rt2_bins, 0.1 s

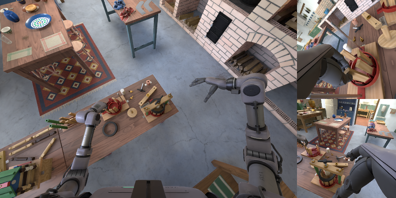R 461 -292 459, -26 42 -87, 86 52 0, 96, tips 15 -12 123, 26 105 124, 5 106 125, -16 106 122, -40 102 103. L 440 371 165, 8 14 -99, -89 45 -1, 6, tips 15 -36 124, 21 -58 125, 5 -56 125, -12 -42 56, -28 -39 51. Base. Head 0 69. Camera 216 0 981, 36 0 -93, 0 -100 0

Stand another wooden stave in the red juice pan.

0 128 128 128 128 128 128 0 128 128 128 128 128 128 128 128 128 128 128 128 128 128 128 128 128 127 128 128 128 255 128 128 128 128 128 128 128 128 128 128 128 128 128 128 128 128 128 128 128 128
